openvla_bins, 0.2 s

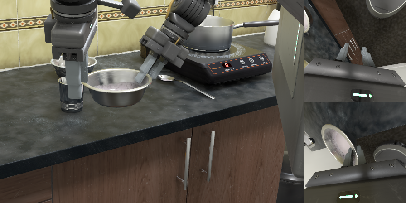R -22 -51 1235, -55 83 8, 74 43 52, 12. L -122 -30 835, -4 83 56, -10 56 -83, 40. Camera 531, 5 -93 -36

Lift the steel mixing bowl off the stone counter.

120 135 93 129 102 118 0 136 129 157 153 124 124 93
